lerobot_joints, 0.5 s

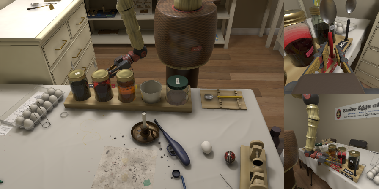R joints 74 52 56 86 -1 -85 1, 193 -565 80, 27 -91 -32, -96 -28 -1, 21. Torso joints 358. Camera 1325 -535 837, -77 14 -63, 22 97 -6
{"j1.pos": 74.5, "j2.pos": 51.5, "j3.pos": 56.1, "j4.pos": 85.6, "j5.pos": -1.2, "j6.pos": -84.8, "j7.pos": 0.7, "grip.pos": 16, "t1.pos": 358.3}

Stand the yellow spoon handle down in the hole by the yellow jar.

{"j1.pos": 74.4, "j2.pos": 51.0, "j3.pos": 56.5, "j4.pos": 86.3, "j5.pos": -1.2, "j6.pos": -85.4, "j7.pos": 0.7, "grip.pos": 26, "t1.pos": 358.4}
